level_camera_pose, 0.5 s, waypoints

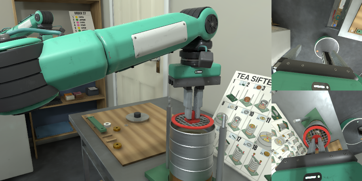R 135 202 526, 1 100 0, -99 1 -16, 11. L -475 144 1245, 0 100 0, 51 0 -86, 110. Base. Camera 419, -1 26 97, 100 2 0
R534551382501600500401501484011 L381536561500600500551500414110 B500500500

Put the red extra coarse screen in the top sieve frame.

R534553382501600500401501484000
